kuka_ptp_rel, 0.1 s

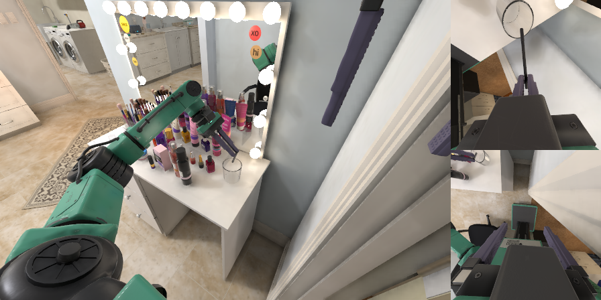R joints 158 11 -101 74 154 -111 69, 331 -4 519, 0 0 -100, 0 -100 0, 80. L joints 56 58 -36 82 107 -90 87, 528 266 217, 13 -67 -73, 90 -22 37, 7. Torso joints 716. Camera 125 47 613, 65 40 -65, 53 -85 0

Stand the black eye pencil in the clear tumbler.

R: PTP_REL {A1 -0.03, A2 -0.05, A3 0.00, A4 -0.07, A5 -0.02, A6 -0.02, A7 -0.02}
L: PTP_REL {A1 -0.67, A2 -0.51, A3 -0.23, A4 -1.04, A5 -0.48, A6 0.54, A7 -1.23}
L: GRIP(0.0)
